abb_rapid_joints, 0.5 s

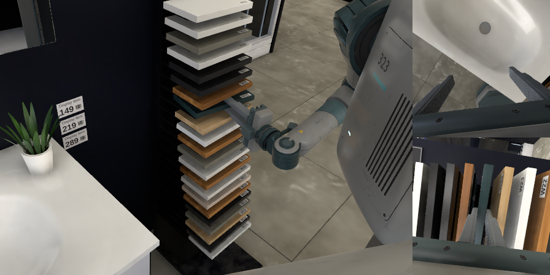R joints -41 41 -21 131 -74 -99 -167, 263 -530 770, 53 -85 0, 0 0 -100, 18. L joints 93 21 -84 73 91 -98 52, 713 118 960, 0 0 -100, 0 -100 0, 128. Torso joints 630. Camera 413 390 1343, -8 -79 -61, -99 2 10
T_ROB_R: MoveAbsJ [-41.3,41.3,-20.6,131.2,-74.4,-98.5,-166.6], vmax, fine, tool0;
T_ROB_R: g_MoveTo 17.6;
T_ROB_L: MoveAbsJ [93.2,21.0,-83.6,73.1,90.7,-98.1,52.3], vmax, fine, tool0;
T_ROB_L: g_MoveTo 128.0;
Set_torso [630.2];

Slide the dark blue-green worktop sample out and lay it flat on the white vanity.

T_ROB_R: MoveAbsJ [-43.6,38.7,-23.5,133.2,-79.7,-100.0,-167.6], vmax, fine, tool0;
T_ROB_R: g_MoveTo 0.1;
T_ROB_L: MoveAbsJ [93.2,21.1,-83.6,73.2,90.7,-98.1,52.4], vmax, fine, tool0;
